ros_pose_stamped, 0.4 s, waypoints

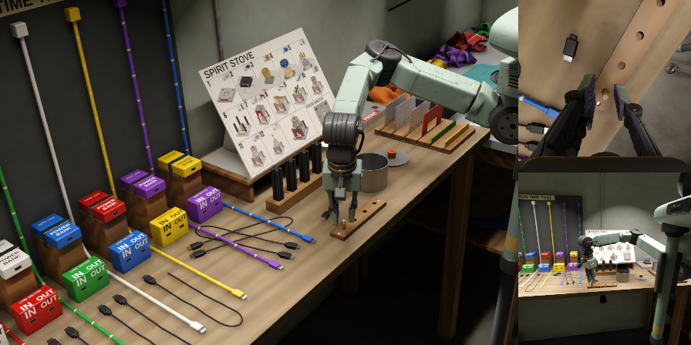R 356 472 910, 11 -13 -98, -76 -64 0, 24. Base. Camera -483 1326 1703, 70 -52 -49, -63 -78 -8
pose: {position: {x: 0.3562, y: 0.4724, z: 0.9096}, orientation: {x: 0.903, y: -0.420, z: 0.080, w: 0.037}}
gripper: {position: 0.0240}
base: {forward: 0.0000, left: 0.0000, turn_left: 0.000}

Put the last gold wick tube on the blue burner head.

pose: {position: {x: 0.3562, y: 0.4724, z: 0.8976}, orientation: {x: 0.904, y: -0.420, z: 0.080, w: 0.037}}
gripper: {position: 0.0080}
base: {forward: -0.0001, left: 0.0002, turn_left: 0.000}
